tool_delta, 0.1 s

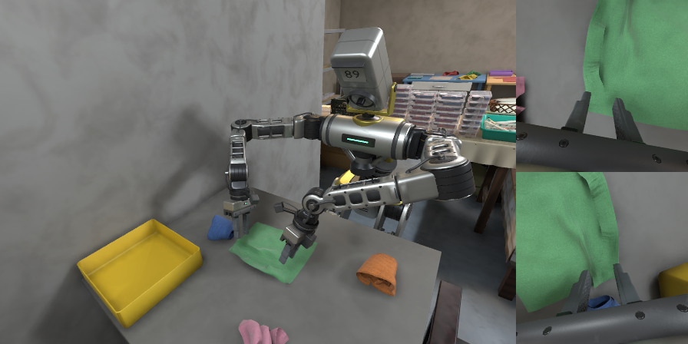R -105 572 672, -4 95 -32, -62 -28 -74, 34. L 40 575 556, -39 92 -1, 63 28 72, 34. Base. Camera 637, -4 45 89, 100 8 0

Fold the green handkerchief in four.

R487488492491505499500 L487512491509508503500 B500500500
